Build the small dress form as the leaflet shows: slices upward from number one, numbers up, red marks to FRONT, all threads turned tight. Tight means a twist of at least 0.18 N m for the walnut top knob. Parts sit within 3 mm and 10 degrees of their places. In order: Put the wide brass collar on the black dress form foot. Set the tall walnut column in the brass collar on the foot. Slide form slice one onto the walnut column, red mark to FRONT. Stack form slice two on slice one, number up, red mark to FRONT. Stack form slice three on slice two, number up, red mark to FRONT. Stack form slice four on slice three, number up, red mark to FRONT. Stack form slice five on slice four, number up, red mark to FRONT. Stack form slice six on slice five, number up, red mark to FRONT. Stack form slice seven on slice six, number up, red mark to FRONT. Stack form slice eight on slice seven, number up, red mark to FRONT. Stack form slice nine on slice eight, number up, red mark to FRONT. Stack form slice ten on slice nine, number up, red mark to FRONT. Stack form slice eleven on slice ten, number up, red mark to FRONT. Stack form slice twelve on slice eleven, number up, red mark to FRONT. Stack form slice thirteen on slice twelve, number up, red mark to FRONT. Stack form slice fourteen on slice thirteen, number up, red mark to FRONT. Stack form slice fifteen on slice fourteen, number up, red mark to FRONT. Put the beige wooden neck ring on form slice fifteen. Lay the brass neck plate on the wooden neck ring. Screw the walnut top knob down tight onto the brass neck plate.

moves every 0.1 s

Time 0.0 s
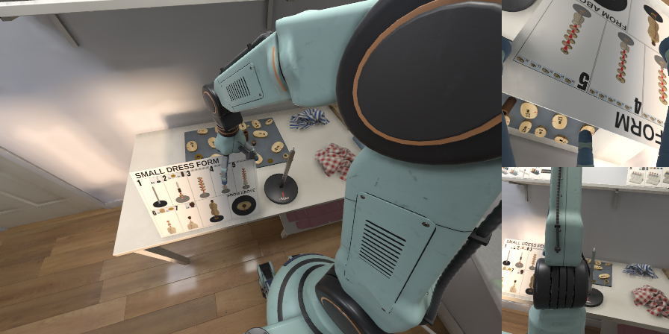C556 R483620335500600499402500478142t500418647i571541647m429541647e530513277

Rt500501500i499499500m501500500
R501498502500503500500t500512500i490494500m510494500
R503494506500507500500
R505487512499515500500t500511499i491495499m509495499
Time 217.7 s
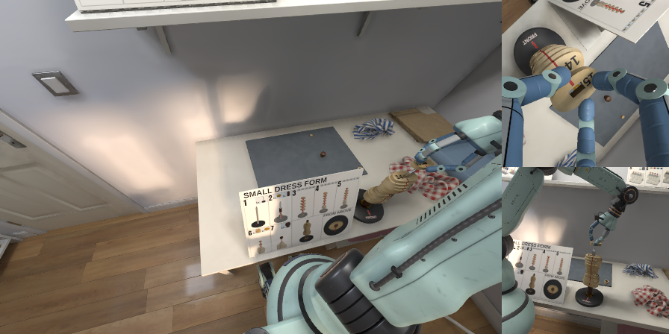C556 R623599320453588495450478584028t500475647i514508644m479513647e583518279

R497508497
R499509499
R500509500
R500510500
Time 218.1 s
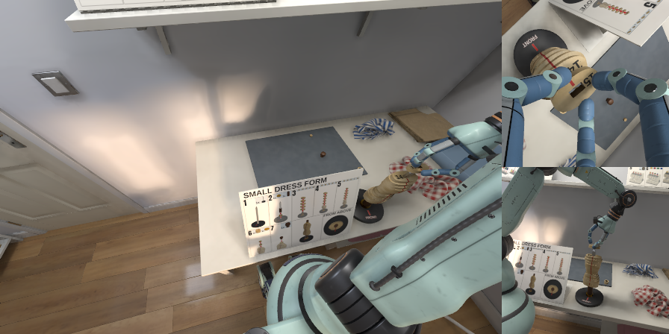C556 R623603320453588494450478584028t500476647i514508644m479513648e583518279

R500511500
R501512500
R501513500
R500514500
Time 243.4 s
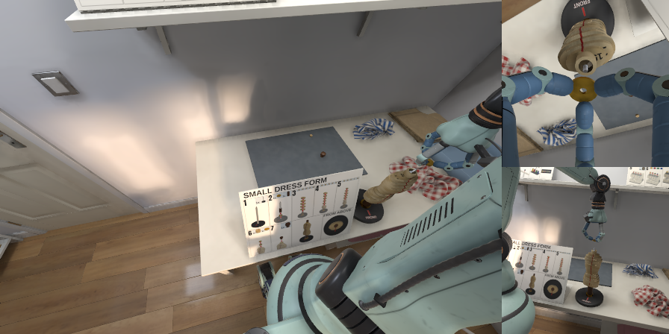C556 R624598320502600499426501567022t500479633i516509632m484508632e559508267

R500504501
R500508501
R500511501500500499500
R499513501
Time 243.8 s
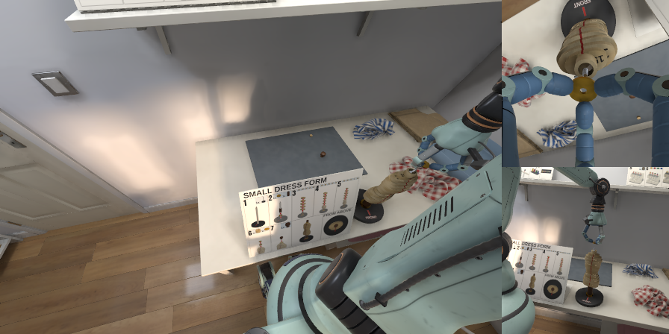C556 R624602320502600499426502567022t500479633i516509632m484508632e560509267

R499513500
R500511500
R500508500499500500500
R500505500
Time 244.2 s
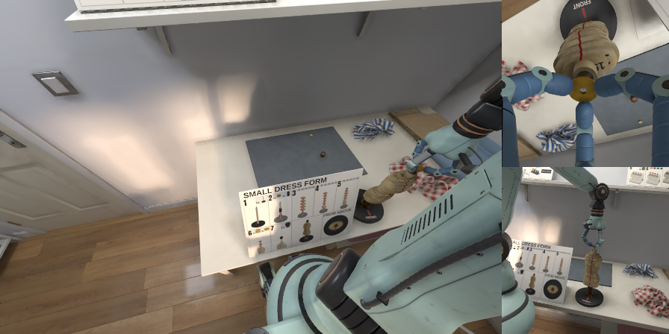C556 R624606320502600499426503567022t500479633i516509632m484508632e561509269

R500503500
hold
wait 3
R499501500
R499502500
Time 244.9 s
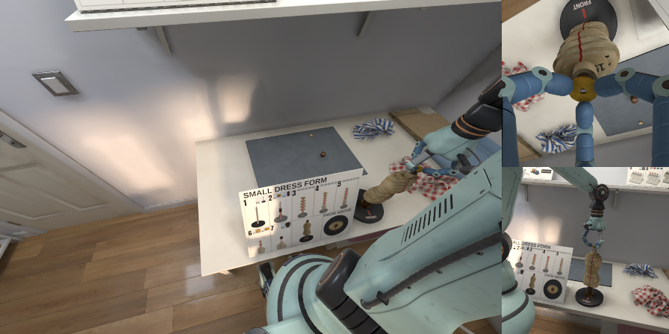C556 R624607320502600499426503567022t500479633i516509632m484508632e561509269

R500504500
R500505500i495495497m505494497
R500500500
hold
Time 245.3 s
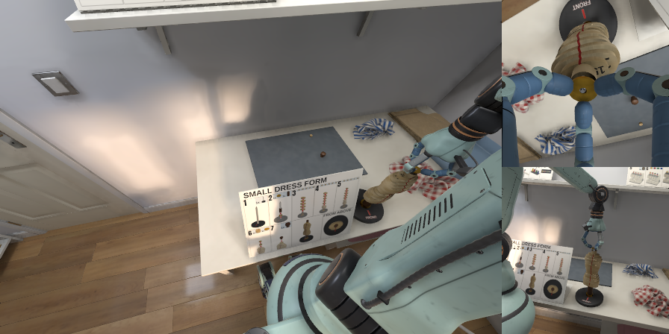C556 R624608320502600498426503567023t500479632i517508632m483507632e562509269

hold
hold
Ri494495496m506497496
hold
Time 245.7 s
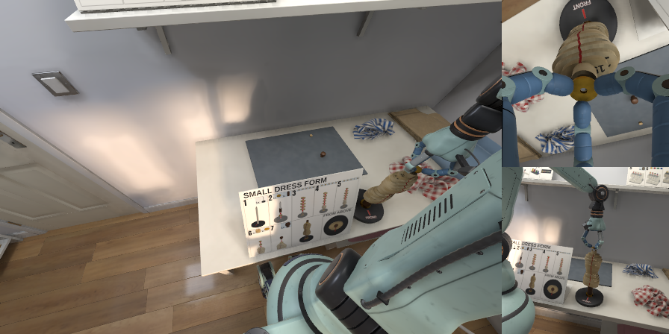C556 R624608320502600499426503567023t500479632i517508632m483506633e561509269

R500499501
R500495501
R500491501
R500485501m507498496
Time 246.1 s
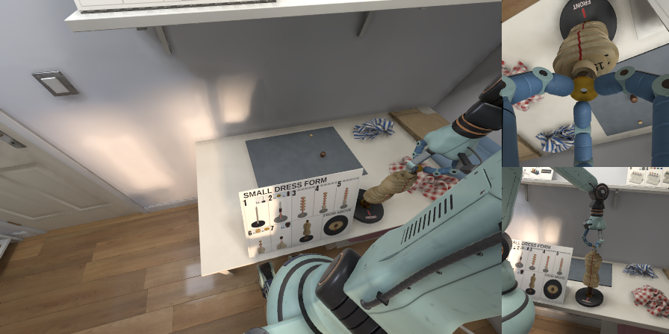C556 R624606320502600499426503567023t500479632i517508633m483506633e561509269

R500482500
R499484500
R499489500
R500494500
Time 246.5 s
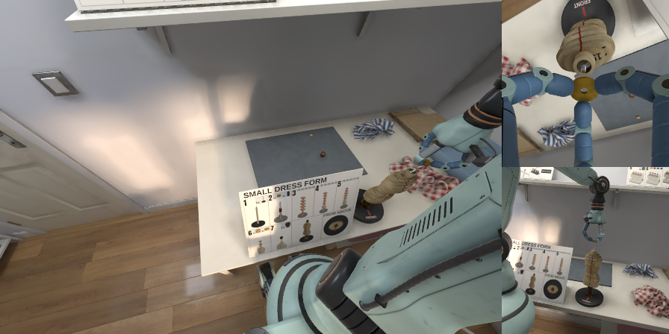C556 R624600320503600499426503567023t500480632i517508633m483507633e559508267

hold
hold
hold
R501503500501500501500i492495495m508498495
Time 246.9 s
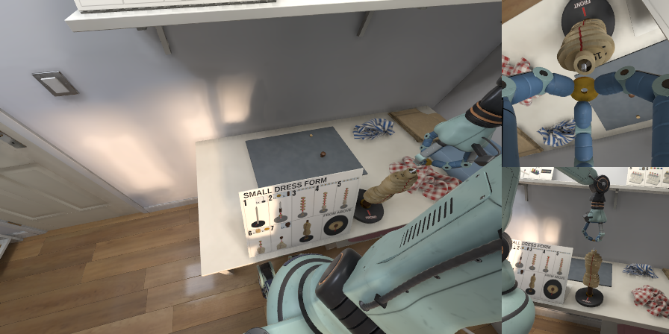C556 R624599320502600499426503567023t500480632i517508633m483507633e559508267

R501507499501500502500
R501511499502500503500
R501514498502500503500
R501513498502500502500
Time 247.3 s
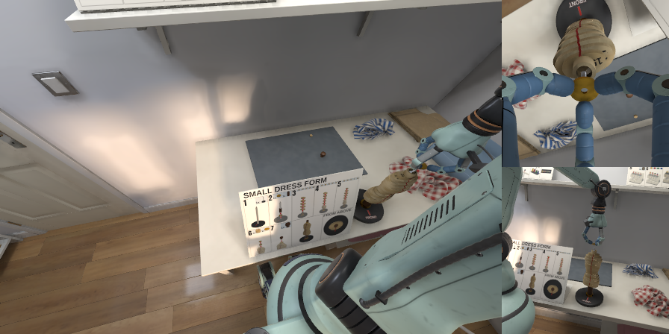C556 R624604320498600501426498567022t500480632i517508633m484508633e561509268

R501510500501500501500
R500507500500500501500
R500505500
R500503500
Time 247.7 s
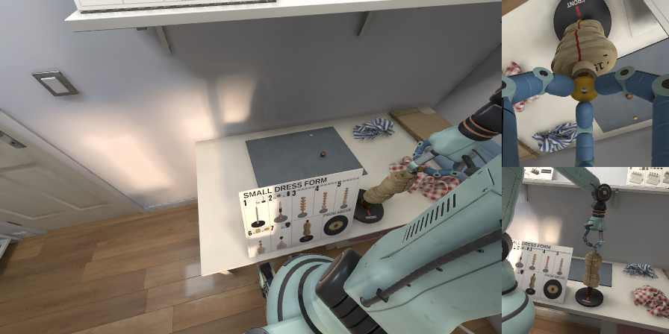C556 R624607320497600502426497567022t500480632i517508633m484508633e563509269

hold
Ri492496494
hold
hold
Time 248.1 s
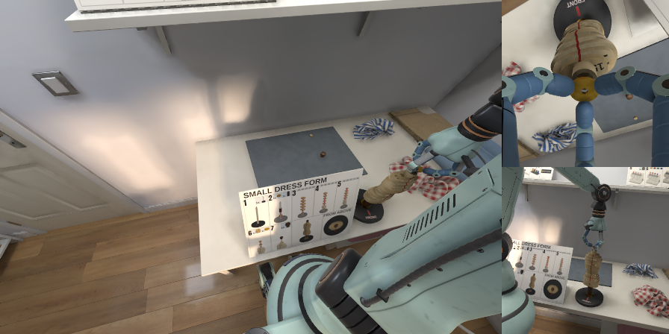C556 R624607320497600502426497567022t500480632i517508633m484508633e563509269

R500501500
R500502499
R500503499
R500504500
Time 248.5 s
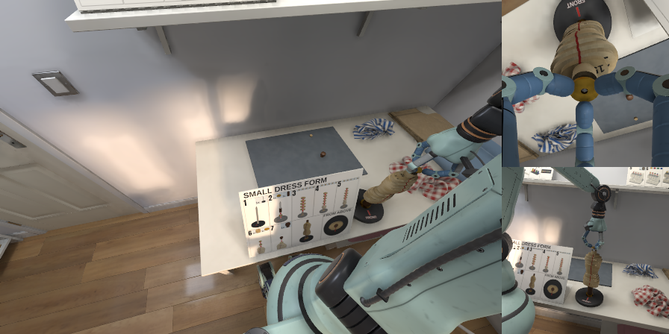C556 R624608320497600502426497567022t500480632i517508632m484508633e563509269

R500505501
R500505501
R500505500
R500505500t500504498i493497496m506497496
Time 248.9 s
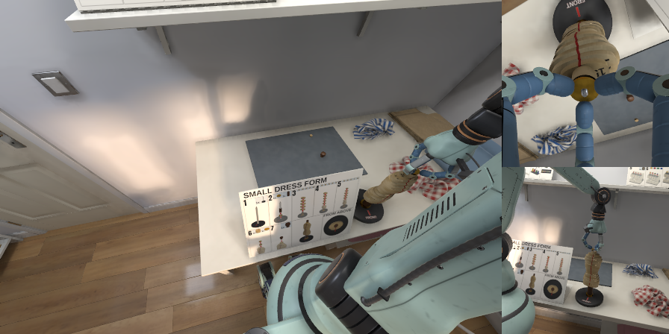C556 R624610320497600502426497567022t500480632i517508632m484508633e564510270

Rt500501500i498499499m502499499
Rt500499500i501501500m499501500
Rt500497500i503502500m497502500
Rt500494500i505503500m495503500
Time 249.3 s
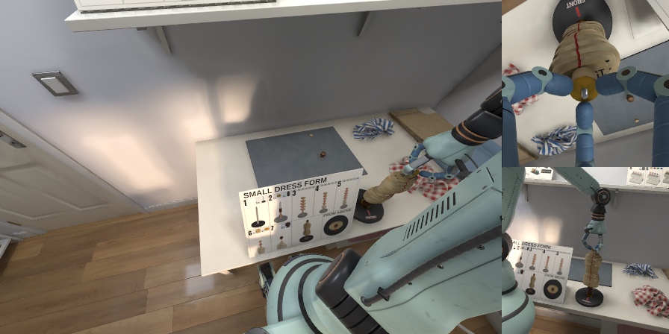C556 R624610320497600502426497567026t500478632i519509632m482509633e564510270

Rt500493500i507504500m492505500
Ri505504500m494504500
hold
hold
hold
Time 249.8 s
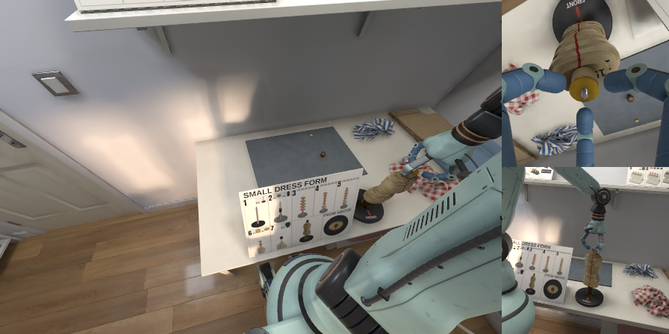C556 R624610320497600502426497567040t500472632i524513633m476513633e564510270

R500496500
R499491501t500501501i499500500m501500500
R497489506500497500500t500504499i497499498m504498498
R494489514500492500500t500504500i497499500m503499500
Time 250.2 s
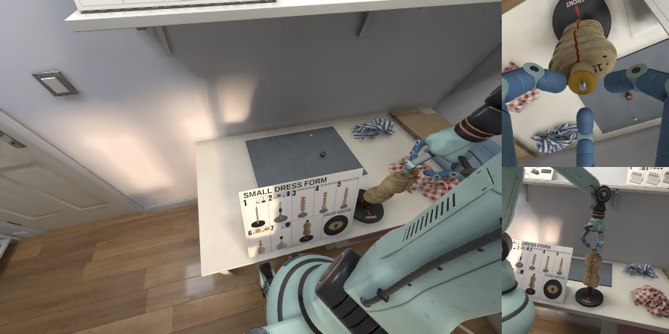C556 R624607321497600502425497566038t500473632i524514632m477513633e563510270

R489495526500487500500t500502499i497498499m503499499
R485504537500482499500t500501501i499499501m501500501
R482516543500477499500t500501500i498499499m503498499
R481526546500474500500t500499501i500500501m500500501
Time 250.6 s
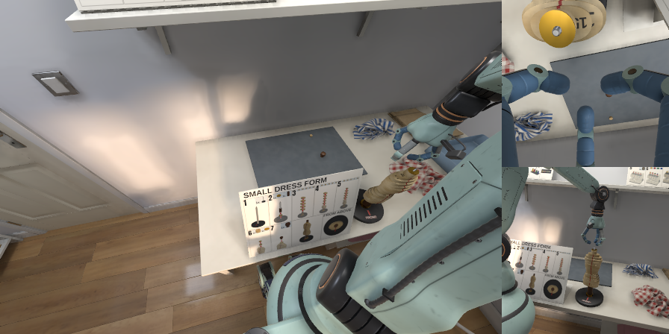C556 R617609335498600500410498544033t500475632i521512632m479512632e564512276

R482535544500473500500t500500501
R483541541501473500500t500500501
R484544538501473500500t500501500m499500500
R485545537501474499500
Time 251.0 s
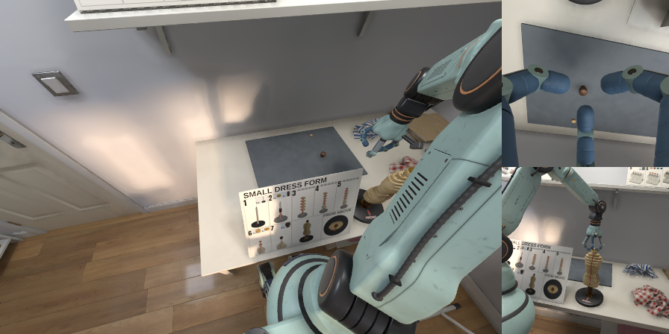C556 R610625353498600499400498505033t500475633i521512633m479512633e569520290

R484547537501473499500
R485546536501473500500
R485546536501473500500
R485546536502474499500
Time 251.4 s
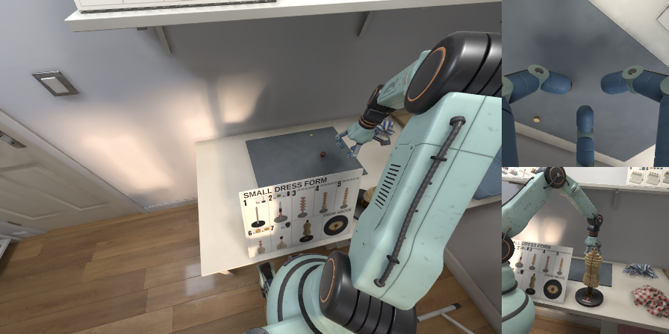C556 R603646369499600499406498465033t500476633i521512633m479512633e571532306

R485544536502474499500
R486541534501474500500
R488535530501476500500
R491527525501480500500
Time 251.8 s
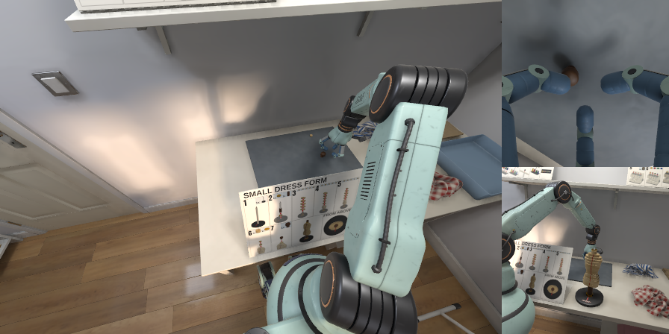C556 R597662382499600499424499436033t500476633i521512633m479512633e572548319

R494517517501486500500
R496510509501491500500
R498504504501495500500
hold
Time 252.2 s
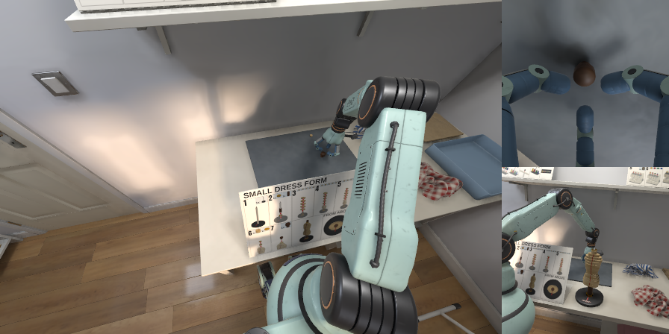C556 R595668389499600500438499422033t500476633i521512633m479512633e571553323

hold
hold
R500504500
R500509500
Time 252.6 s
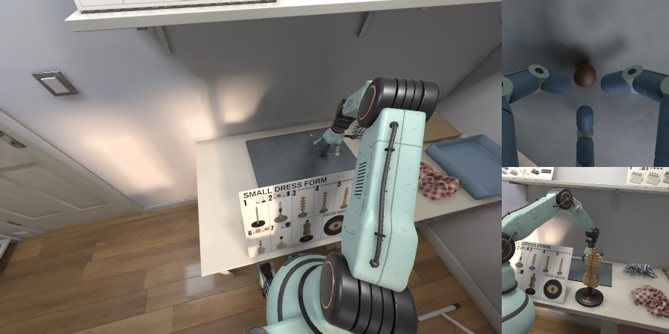C556 R595670389499600500438499422033t500476633i521512633m479512633e571554323

R500515501
R500517501
R500515500
R500511500t500505500i495497500m505498500
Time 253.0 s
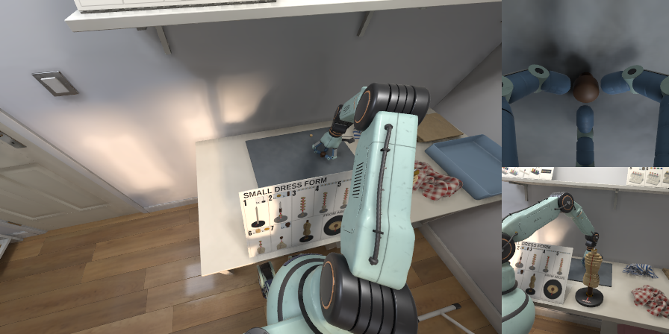C556 R595676389499600500438499422033t500476633i521512633m479512633e572558325

R500507500
R500504500
Rt500503500i495497500m504497500
Rt500503500i495497500m504497500
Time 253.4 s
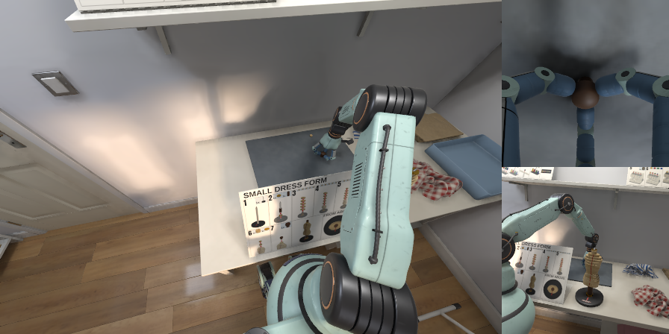C556 R595678389499600500438500422023t500481633i517510633m483510633e572559326

Rt500500498i498499498m502498498
Rt500503497i495497496m506497496
Rt500505495i492495493m509495493
hold
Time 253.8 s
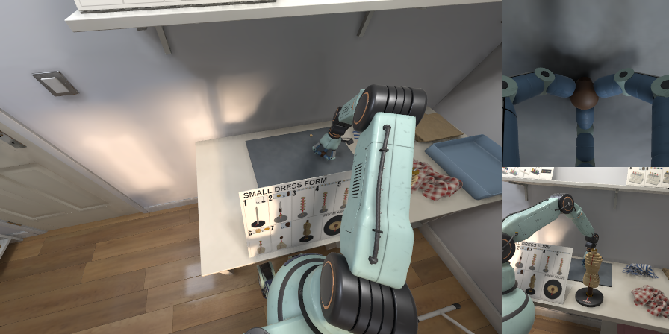C556 R595678389499600500438499422020t500481632i515508632m484509632e572559326

Rt500505497i492496495m508496495
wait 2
R500497500
R501491499
R502482495500501500500
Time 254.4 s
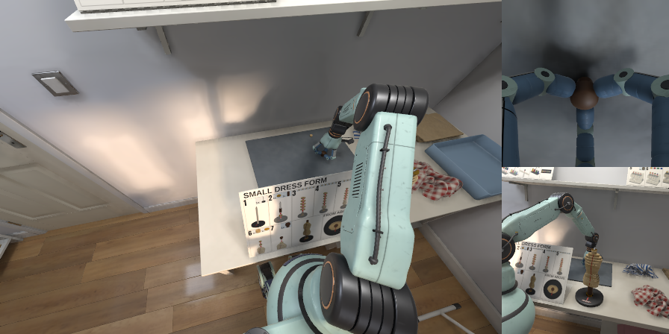C556 R595676389499600500438500422020t500481631i515508632m484509632e572558325

R504473490500503500500
R507463482500505500500
R510457476500505500500
R512453472500506500500
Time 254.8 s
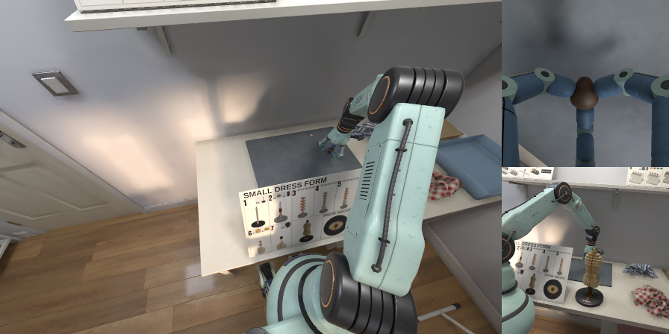C556 R597663383499600501434500425020t500481631i515508632m484509632e572545317

R513452469499507500500
R514451468499508500500
R513452469499507500500
R513452469499507500500
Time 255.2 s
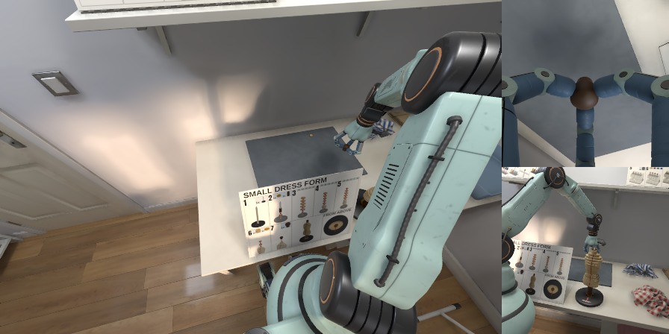C556 R603640368500600501425500433020t500481631i515508632m484509632e570529303

R514450468499507500500
R514451468499507500500
R514451468499508500500
R514452469499508500500
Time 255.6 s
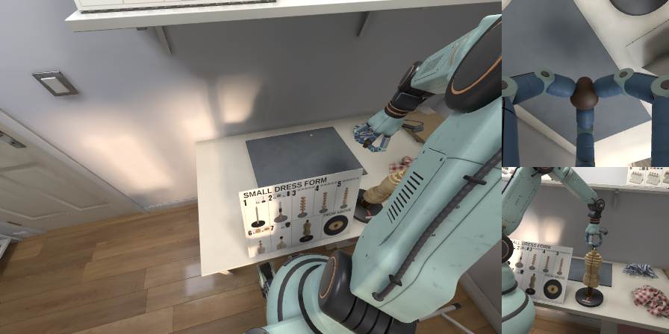C556 R609621356500600501419500441020t500481631i515508632m484509632e567518288

R514452469499507500500
R514457467499507500500
R515464464499507500500
R517475461499507500500
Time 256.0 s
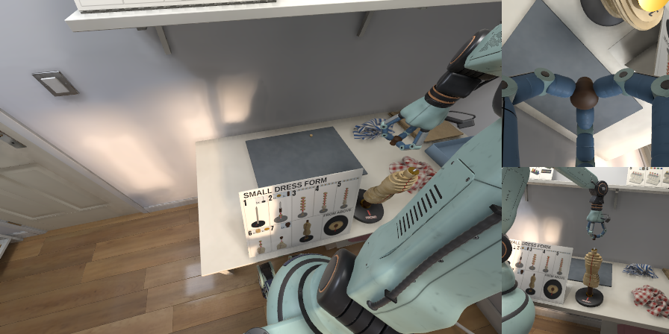C556 R616600340500600501413500452020t500481632i515508632m484509632e562511275

R518485460499507500500
R517493462499507500500
R515498467499506500500
R510501476499504500500
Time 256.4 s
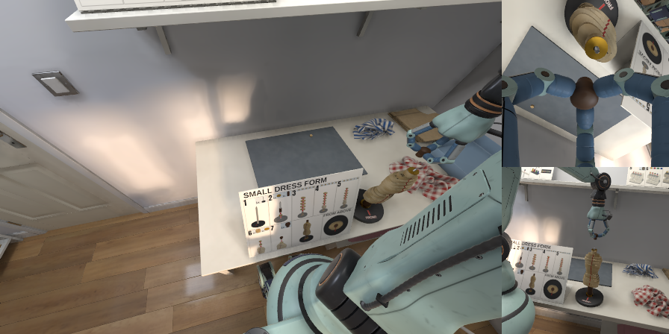C556 R623596324500600501408500461020t500481632i515508632m484509632e560509268

R506500485
R503500493
hold
hold
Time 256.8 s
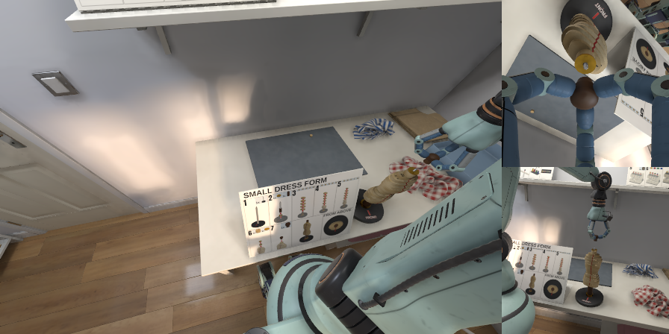C556 R624596319500600500407500462020t500481632i515508632m484509632e560508266

hold
R500503500500501499500t500505498i493495496m507495495
R500507500
R500511500
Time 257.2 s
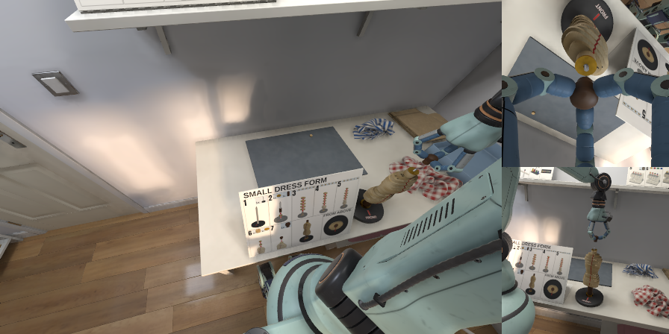C556 R624597320501600500407501463020t500481632i515508632m484508632e560508266

R499513499501500500500
R500512499
R500510499
R500508500
